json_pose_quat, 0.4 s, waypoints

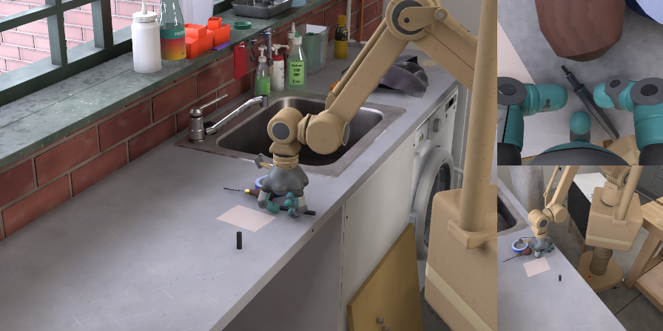R 382 447 908, 0 0 -100, -13 -99 0, 29, tips 0 -24 109, 22 13 110, -22 13 110. Camera -1307 1035 1822, 88 -26 -41, -29 -96 -1
{"arm": {"position": [0.382, 0.447, 0.908], "rotation": [0.001, 0.998, -0.064, 0.000], "gripper": 0.029, "thumb": [0.000, -0.024, 0.109], "index": [0.022, 0.013, 0.110], "middle": [-0.022, 0.013, 0.110]}}

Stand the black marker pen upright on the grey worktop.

{"arm": {"position": [0.382, 0.446, 0.905], "gripper": 0.020, "thumb": [0.000, -0.021, 0.109], "index": [0.018, 0.010, 0.110], "middle": [-0.016, 0.009, 0.111]}}
